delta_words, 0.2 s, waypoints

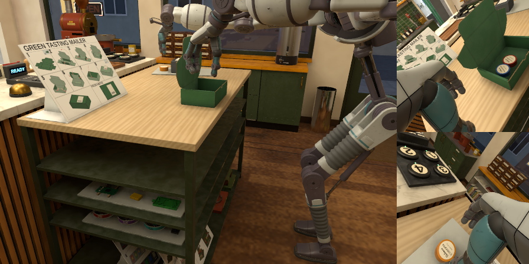R -222 245 1924, 0 100 0, -24 0 97, 80, tips 21 8 153, 30 108 155, 5 108 154. L 24 193 1025, 1 100 0, 74 0 -68, 64, tips 21 -15 153, 30 -100 154, 5 -100 154. Base. Camera 1240, 0 39 92, 100 -1 0

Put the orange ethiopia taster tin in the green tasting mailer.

R left 1 down 18 near 1 tipaway 0t500500500i500500500m500500500 L right 0 close 1t500500500 B500500500
